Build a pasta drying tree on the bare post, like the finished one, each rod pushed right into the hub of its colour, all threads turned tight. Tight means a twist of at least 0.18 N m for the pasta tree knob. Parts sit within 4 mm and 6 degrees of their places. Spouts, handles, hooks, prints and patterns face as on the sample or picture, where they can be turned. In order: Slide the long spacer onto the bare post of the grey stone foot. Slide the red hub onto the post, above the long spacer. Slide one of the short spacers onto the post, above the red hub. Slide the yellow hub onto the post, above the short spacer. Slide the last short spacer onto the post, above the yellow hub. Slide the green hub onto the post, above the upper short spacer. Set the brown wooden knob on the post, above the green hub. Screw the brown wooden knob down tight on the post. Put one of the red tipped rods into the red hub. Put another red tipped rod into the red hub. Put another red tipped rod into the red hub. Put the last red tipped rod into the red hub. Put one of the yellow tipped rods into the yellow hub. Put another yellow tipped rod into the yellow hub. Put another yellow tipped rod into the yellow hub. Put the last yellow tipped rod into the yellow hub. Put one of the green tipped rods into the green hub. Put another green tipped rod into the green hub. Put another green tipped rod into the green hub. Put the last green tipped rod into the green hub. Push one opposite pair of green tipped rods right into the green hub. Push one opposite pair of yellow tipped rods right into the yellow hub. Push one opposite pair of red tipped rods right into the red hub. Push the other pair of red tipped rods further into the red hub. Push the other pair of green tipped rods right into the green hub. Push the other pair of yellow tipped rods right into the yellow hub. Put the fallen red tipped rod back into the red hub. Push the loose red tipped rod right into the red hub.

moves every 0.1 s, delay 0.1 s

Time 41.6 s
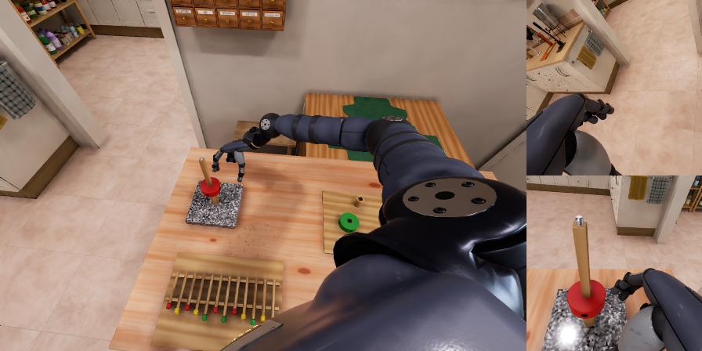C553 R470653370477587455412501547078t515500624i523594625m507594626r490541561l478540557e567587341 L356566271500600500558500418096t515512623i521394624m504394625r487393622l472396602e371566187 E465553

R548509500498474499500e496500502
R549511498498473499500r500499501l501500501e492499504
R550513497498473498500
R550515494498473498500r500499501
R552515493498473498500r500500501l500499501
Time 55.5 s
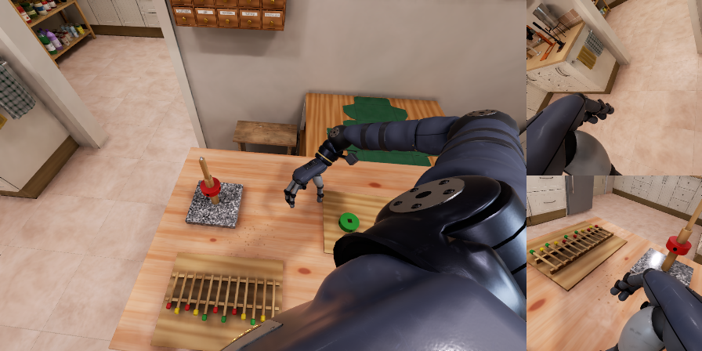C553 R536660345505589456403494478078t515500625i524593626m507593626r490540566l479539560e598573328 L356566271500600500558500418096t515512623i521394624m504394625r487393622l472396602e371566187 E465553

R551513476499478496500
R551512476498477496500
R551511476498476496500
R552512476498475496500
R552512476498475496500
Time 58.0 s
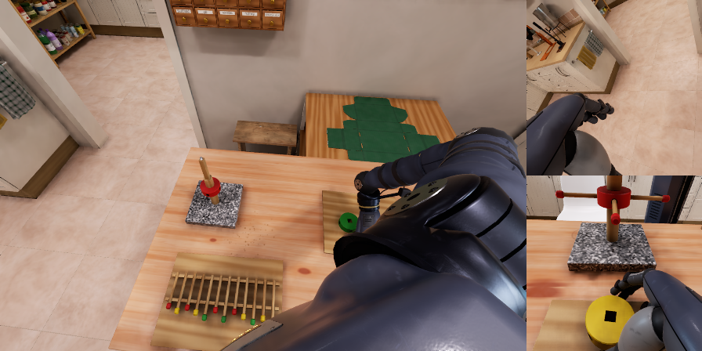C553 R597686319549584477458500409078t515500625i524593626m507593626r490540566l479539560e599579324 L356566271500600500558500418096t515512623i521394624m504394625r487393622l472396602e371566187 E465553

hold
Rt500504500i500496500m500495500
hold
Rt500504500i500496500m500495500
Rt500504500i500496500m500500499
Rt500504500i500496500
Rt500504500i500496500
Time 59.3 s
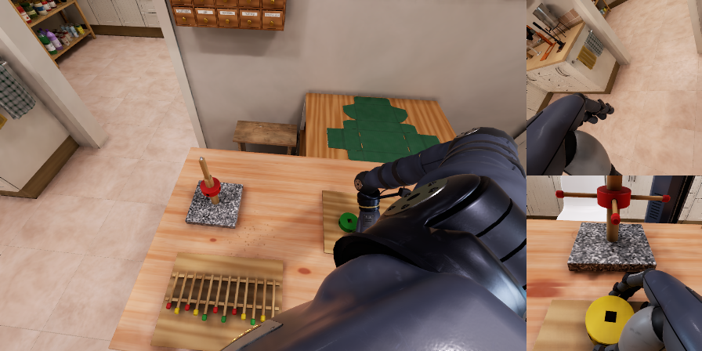C553 R597686319549584477458500409061t515509625i524585626m506587625r490540565l479539559e599579324 L356566271500600500558500418096t515512623i521394624m504394625r487393622l472396602e371566187 E465553

Rt501517498i499488499m500492499r500500497l501500497
Rt501517498r500500497
Ri499488499l500500498
Rr500500497l500500498
hold
R500498500r500501497l500501498
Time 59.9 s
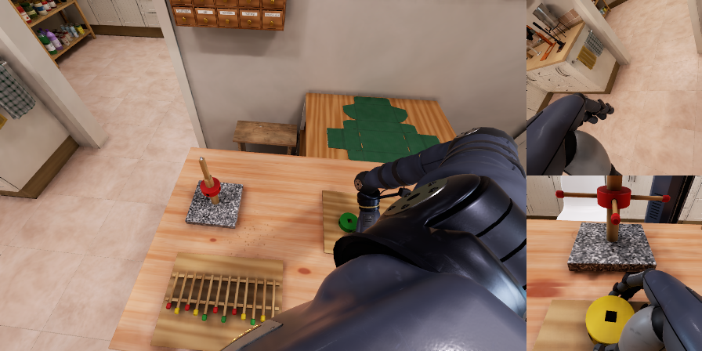C553 R597686319549584477458500409059t515510624i524584625m506585625r490540560l479539555e599579324 L356566271500600500558500418096t515512623i521394624m504394625r487393622l472396602e371566187 E465553

R500494500
R500489500
R500485500r499501499l500501499
R500485500
R500489500
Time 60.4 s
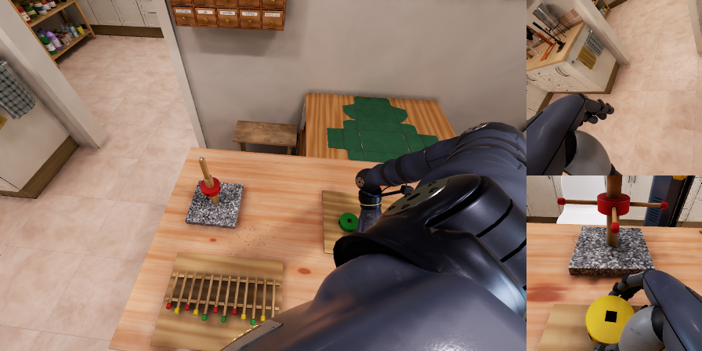C553 R597683319549584477458500409059t515510624i524584625m506585625r490541557l479540553e601575324 L356566271500600500558500418096t515512623i521394624m504394625r487393622l472396602e371566187 E465553

R500494500r500501499l500501499
R500497500
hold
hold
R491493504501505500500
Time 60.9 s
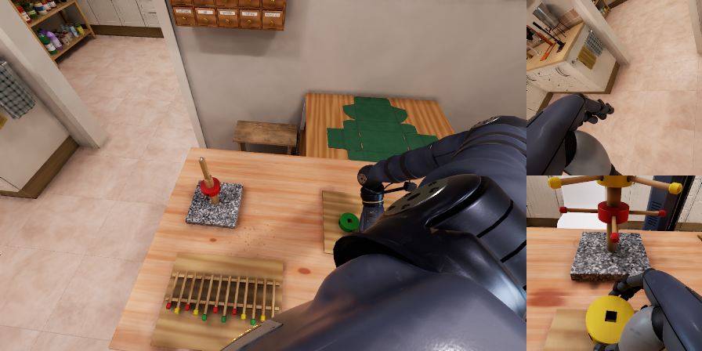C553 R597678319549584477458500409059t515510624i524584625m506585625r490542556l478542551e602572324 L356566271500600500558500418096t515512623i521394624m504394625r487393622l472396602e371566187 E465553

R480486509501511500500
R467478514503514501500
R456473518505515502500
R451471519506515504500
R450471518506514504500
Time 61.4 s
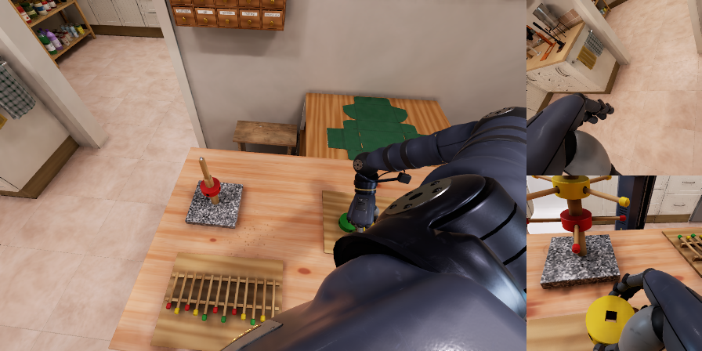C553 R583670325543586472441503419059t515510624i524584625m506585625r490542556l478542551e603567324 L356566271500600500558500418096t515512623i521394624m504394625r487393622l472396602e371566187 E465553

R450471518506513504500
R450472518506513504500
R450472517505513505500
R450472517504512505500
R450472517503512504500
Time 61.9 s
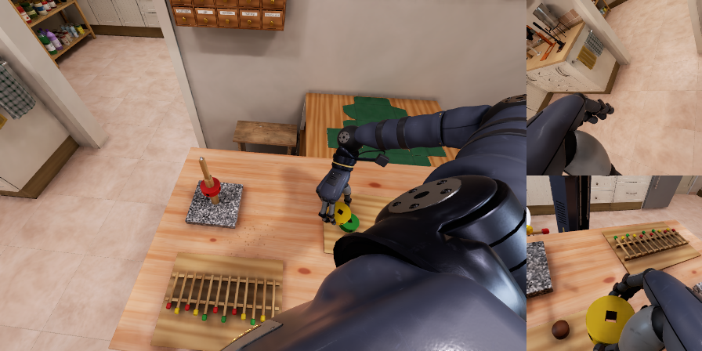C553 R554654335529592473422506437059t515510624i524584625m506585625r490542556l478542551e604563325 L356566271500600500558500418096t515512623i521394624m504394625r487393622l472396602e371566187 E465553

R450472516502513504500
R449473516500514504500
R449473516498514503500t502518498r500501499
R449473516497514502500e482511514
R449473516496515502500
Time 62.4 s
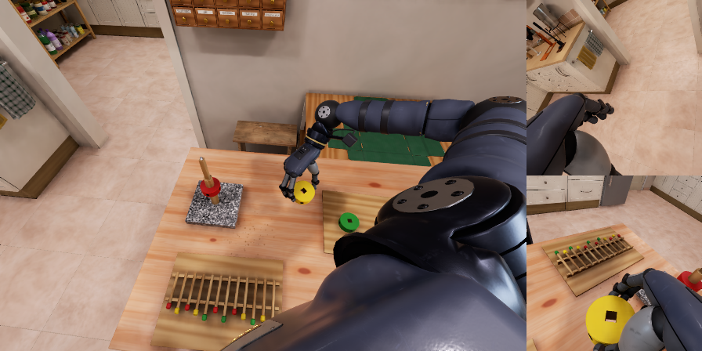C553 R526639344516594469409502459059t515510624i524584625m506585625r490543556l478542551e599567329 L356566271500600500558500418096t515512623i521394624m504394625r487393622l472396602e371566187 E465553

R449474516495515502500
R448475515494515501500
R448475515494516500500
R448475515494517500500
R447477515494517499500
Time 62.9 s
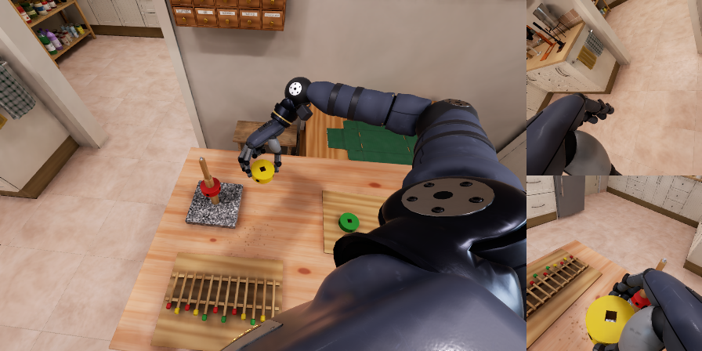C553 R497624353503590457401497487059t516510624i524584625m506585625r490543556l478542551e585574338 L356566271500600500558500418096t515512623i521394624m504394625r487393622l472396602e371566187 E465553

R446478514494517499500e466503516
R445481513494518499500e465500515
R446486513496518499500
R454497511498516500500
R464508508499513500500
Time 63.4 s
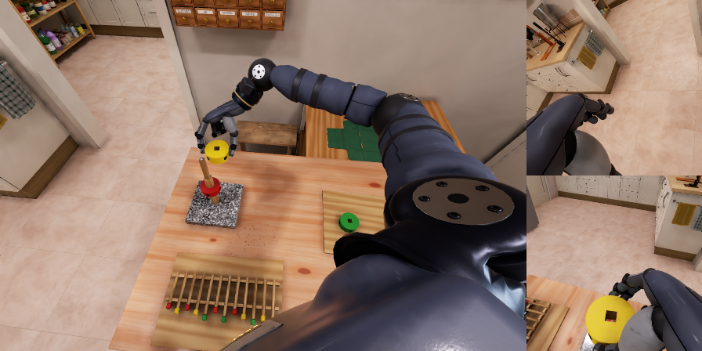C553 R466613360489585448402500520059t516510624i524584625m506585625r490543556l478542551e566576346 L356566271500600500558500418096t515512623i521394624m504394625r487393622l472396602e371566187 E465553

R480512504
R494510501500502501500
R500507500
R501502500
hold
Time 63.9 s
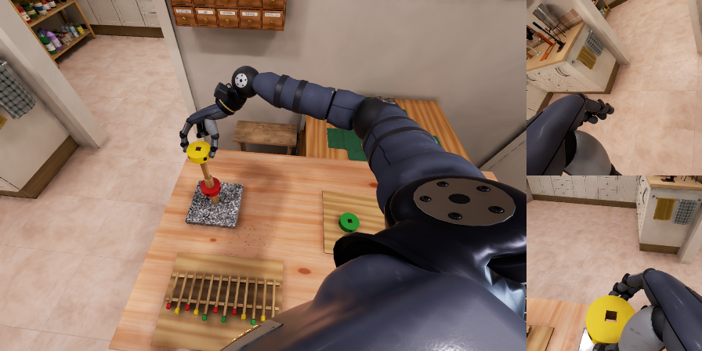C553 R456617363483584449405500531059t516510624i524584625m506585625r490543556l478542551e559579347 L356566271500600500558500418096t515512623i521394624m504394625r487393622l472396602e371566187 E465553

hold
R500502499
R500504499
R501507499
R501508499501500500500
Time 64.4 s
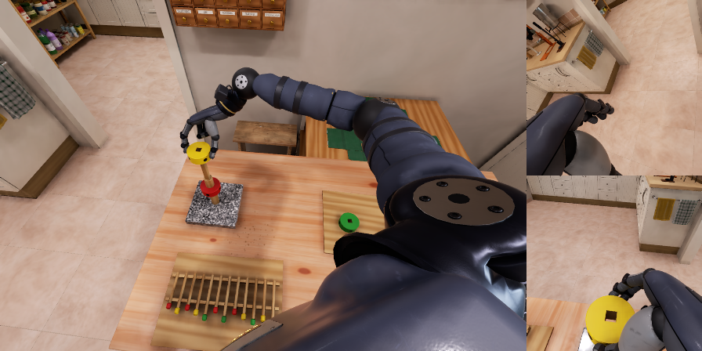C553 R456618363483584449405499531059t516510624i524584625m506585625r490543556l478542551e559579347 L356566271500600500558500418096t515512623i521394624m504394625r487393622l472396602e371566187 E465553

R500508499
R500508500
R500506500
R500504500
hold
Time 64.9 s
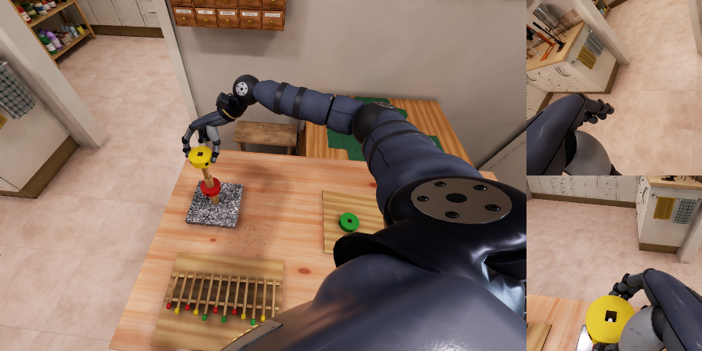C553 R456623362483585450405499531059t516510624i524584625m506585625r490543556l478542551e559581346 L356566271500600500558500418096t515512623i521394624m504394625r487393622l472396602e371566187 E465553

hold
hold
R500509500
R500519500
R501529500
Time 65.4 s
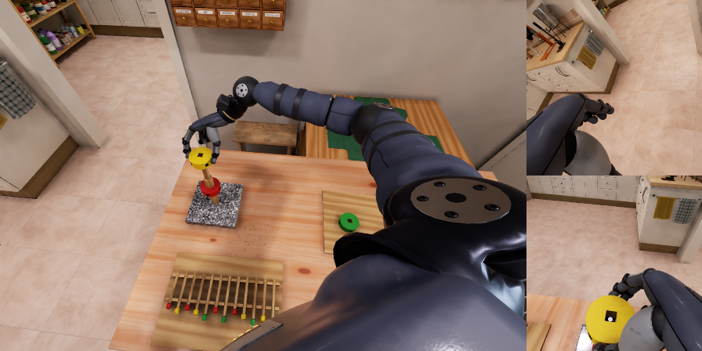C553 R456625362483585450405499531059t516510624i524584625m506585625r490543556l478542551e559582346 L356566271500600500558500418096t515512623i521394624m504394625r487393622l472396602e371566187 E465553

R501534500e496511496
R500532500
R500525500
R500517500
R500511500
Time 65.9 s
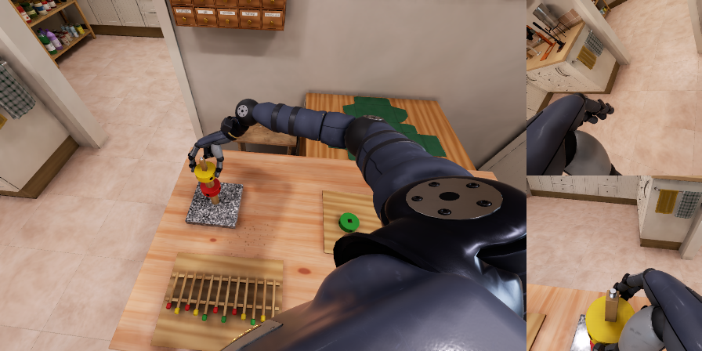C553 R456640362483585449405499531059t516510624i524584625m506585625r490543556l478542551e556588344 L356566271500600500558500418096t515512623i521394624m504394625r487393622l472396602e371566187 E465553

R500506500501500500500
R500503500
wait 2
Rt500513499i499491499m501495499
R501500501t500504500i500497500m500498500
Rt500499500i500501500m500501500
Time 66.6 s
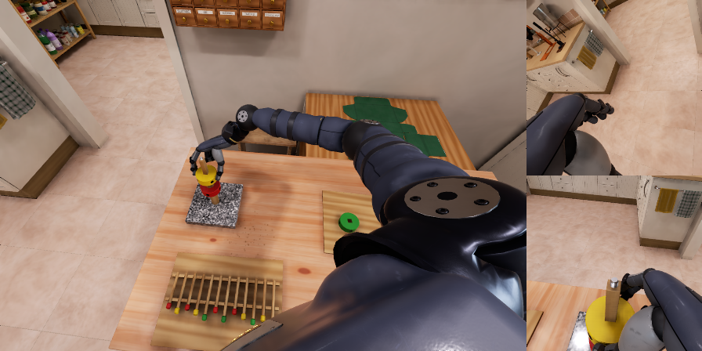C553 R456644362483585450405499531060t516510624i524584625m507585625r490543556l478542551e555590343 L356566271500600500558500418096t515512623i521394624m504394625r487393622l472396602e371566187 E465553

R501499501t500498500i500502500m500502500
R502497503t500497500i500503500m500503500
R503493506t500496500i500504500m500504500
R506488511t500492500i499507500m500506500r500498504l501498502
R511483515t499494500i499505500l500499503
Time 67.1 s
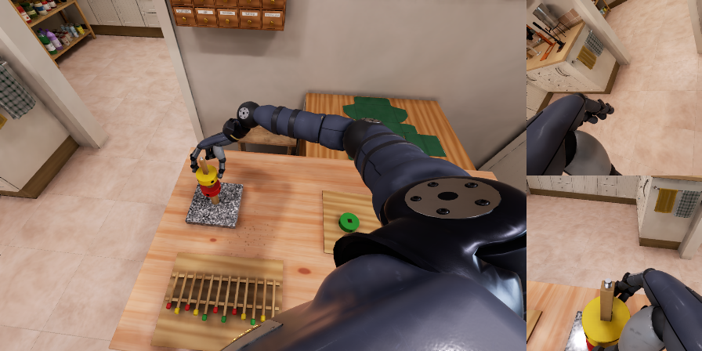C553 R457642364483585450405499531069t516505624i524589625m506590625r490543556l478542551e556589343 L356566271500600500558500418096t515512623i521394624m504394625r487393622l472396602e371566187 E465553

R524478517r500498507l501498506
R538477517500499500500
R548483509500496500500l500500502e533486497
R554492498500493500500r500500502l500500502e536487494
R556500491499488500500r500500502
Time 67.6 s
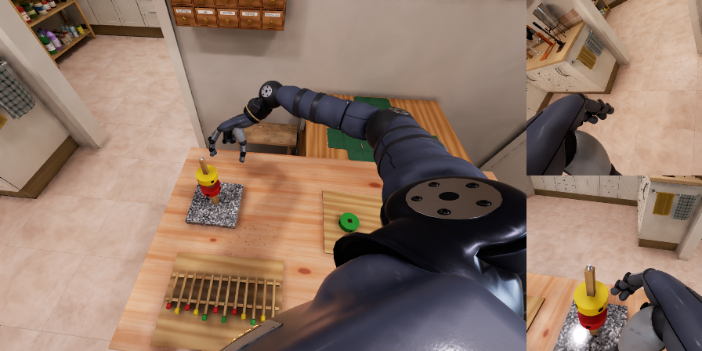C553 R476632371485585450404499527078t515500624i523593625m506593625r490541563l478540557e566583343 L356566271500600500558500418096t515512623i521394624m504394625r487393622l472396602e371566187 E465553

R554504487500484501500r500500502
R552507484501482501500r500500502l500500501
R552510483501482501500l500500501
R552512482501482501500
R552514480502481501500
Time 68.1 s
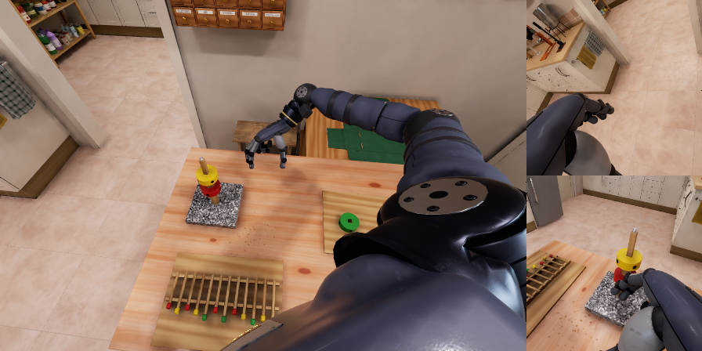C553 R503635364497586449400497501078t515500624i523593625m506593625r490540566l478539559e583579337 L356566271500600500558500418096t515512623i521394624m504394625r487393622l472396602e371566187 E465553

R552514480502481501500
R551515481502481501500e518488491
R550515481503480501500
R550516481503479500500
R551517480502479499500
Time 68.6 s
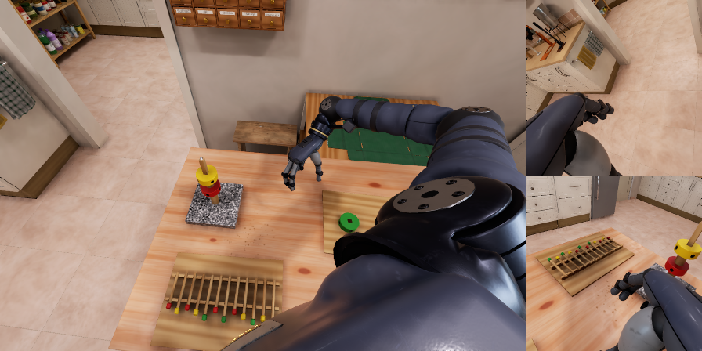C553 R535643352514589456408496461078t515500624i523593625m506593625r490540566l478539559e594573332 L356566271500600500558500418096t515512623i521394624m504394625r487393622l472396602e371566187 E465553

R551517481502479499500
R550517482502478498500
R550518482501477498500
R550518482500476497500
R550518483500475496500
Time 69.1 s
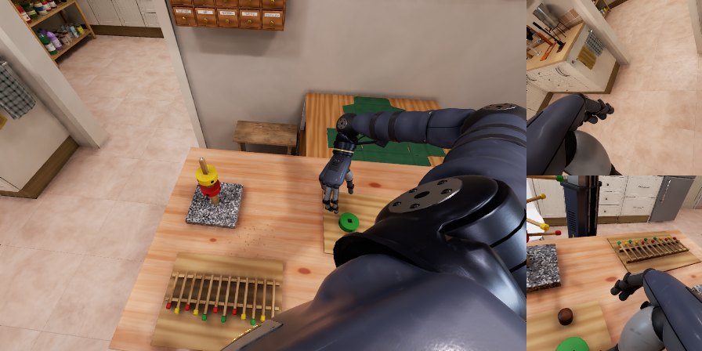C553 R564653342533589469432500427078t515500624i523593625m506593625r490540566l478539559e600569327 L356566271500600500558500418096t515512623i521394624m504394625r487393622l472396602e371566187 E465553

R550518484500475496500
R549518485499475496500
R549518486499474495500
R548519487498474496500
R547519489498475497500
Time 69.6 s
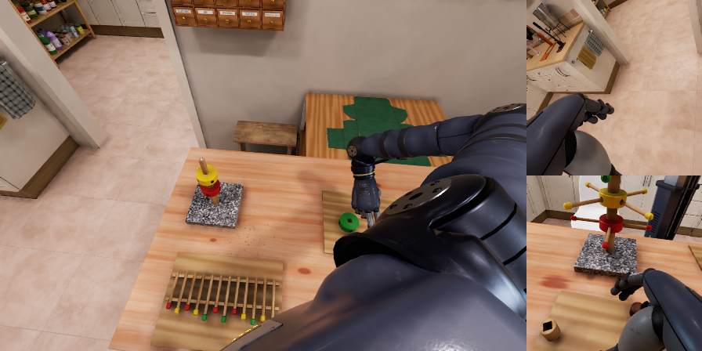C553 R592663335550586489475502403078t515500624i523593625m506593625r490540566l478539559e603567324 L356566271500600500558500418096t515512623i521394624m504394625r487393622l472396602e371566187 E465553

R547518490499475497500
R542517492500479498500
R535515495500484499500
R523511498500491499500
R511507499500497500500
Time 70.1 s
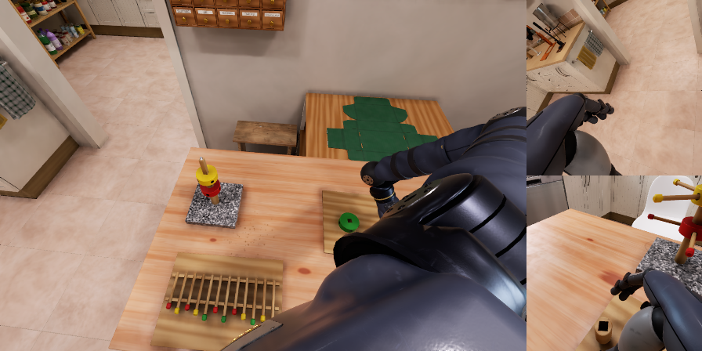C553 R614673331554584507513500401078t515500624i523593625m506593625r490540566l478539559e605567322 L356566271500600500558500418096t515512623i521394624m504394625r487393622l472396602e371566187 E465553

R503503500
hold
hold
R500504499t500504500i500496500m500495500
R500508500t500512500i500488500m500487500
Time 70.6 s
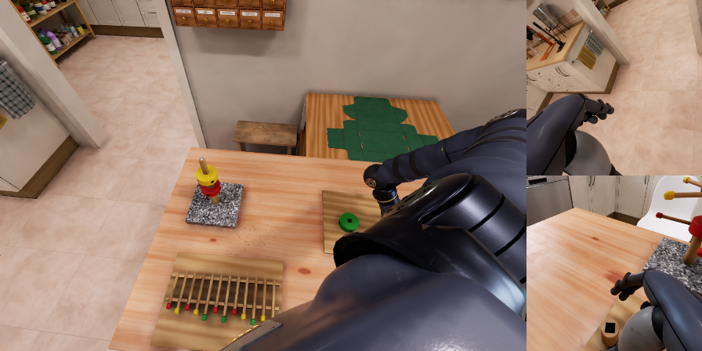C553 R616674331554584508514500401078t515500624i523593625m506593625r490540566l478539559e605567322 L356566271500600500558500418096t515512623i521394624m504394625r487393622l472396602e371566187 E465553

R499512500t500512500i500488500
R499514500t500511500i500488500m500488500
R500515500t500509500i500495500m500495500
R500514500t500503500i500495500m500495500
R500510499t500502500
